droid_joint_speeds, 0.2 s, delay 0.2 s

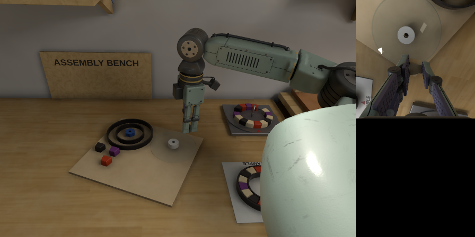R joints 29 110 -83 96 111 -95 -35, 694 190 73, 0 0 -100, 97 26 0, 21. Torso joints 612. Base. Camera 44 261 543, 82 -5 -57, -4 -100 3

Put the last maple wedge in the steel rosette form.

[0.17, 0.06, -0.17, -0.26, 0.02, 0.06, 1.27, 0.86, 0.007, 0.000, 0.000, 0.00]
